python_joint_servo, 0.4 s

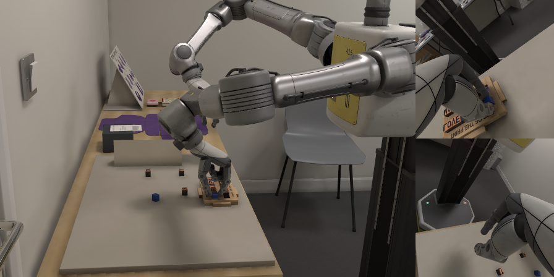R joints 99 72 -125 103 -34 62 59, 464 -252 158, 0 0 -100, -71 71 0, 9, tips 16 33 134, 17 69 136, 7 48 80, -11 44 71. L joints 78 35 -85 100 118 -84 -105, 481 59 48, 0 0 -100, 100 0 0, 4, tips 16 -36 134, 17 -65 135, 7 -47 74, -11 -45 65. Torso joints 718. Base. Camera 646 1223 577, -11 -95 -31, -99 11 3
right.servo_j([1.728, 1.251, -2.183, 1.801, -0.585, 1.085, 1.032])
right.gripper.move(0.009)
right.move_thumb(0.016, 0.033, 0.134)
right.move_index(0.017, 0.069, 0.136)
right.move_middle(0.007, 0.048, 0.080)
right.move_ring(-0.011, 0.044, 0.071)
left.servo_j([1.361, 0.606, -1.485, 1.748, 2.063, -1.465, -1.829])
left.gripper.move(0.004)
left.move_thumb(0.016, -0.036, 0.134)
left.move_index(0.017, -0.065, 0.135)
left.move_middle(0.007, -0.047, 0.074)
left.move_ring(-0.011, -0.045, 0.065)
torso.move(0.718)
base.move(0.000, 0.000, 0.000)

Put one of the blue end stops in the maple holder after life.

right.move_thumb(0.016, 0.032, 0.134)
right.move_index(0.016, 0.068, 0.136)
left.gripper.move(0.007)
left.move_thumb(0.016, -0.034, 0.134)
left.move_index(0.017, -0.068, 0.135)
